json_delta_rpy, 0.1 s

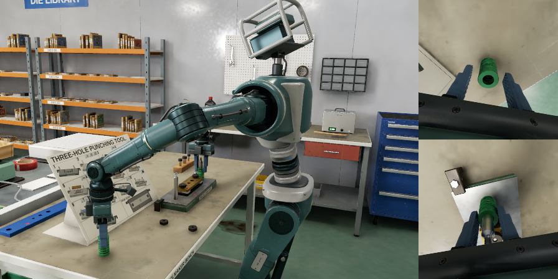R 374 -133 82, 0 4 -100, -100 0 0, 31. L 409 535 52, 0 0 -100, -59 81 0, 52. Base. Camera -210 1334 561, 34 -92 -21, -94 -35 2

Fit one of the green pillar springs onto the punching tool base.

{"right": {"position": {"x": -0.2, "y": -0.3, "z": 0.1}, "rotation": {"roll": -0.3, "pitch": 0.0, "yaw": 0.0}, "grip": 0.38}, "left": {"grip": 0.11}}
